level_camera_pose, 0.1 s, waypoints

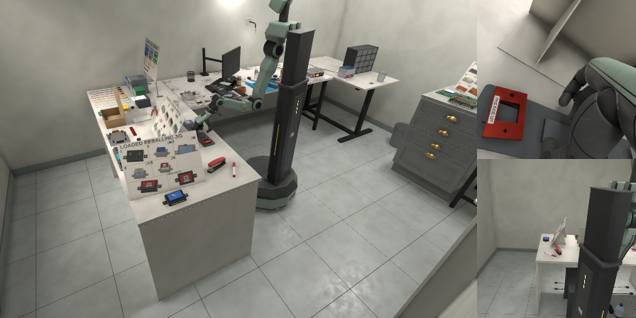R -221 971 1667, 0 100 1, -94 1 -34, 34, tips 21 19 134, 21 93 136, 8 52 89, -13 48 80. Base. Camera 1019, 2 58 81, 100 -4 0
R445743667500600501406501466034t500500500i500500500m500500500r500500500 B500500500

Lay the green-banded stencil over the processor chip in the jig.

R442742671500600500424500435036t501500500r500500499 B500500499
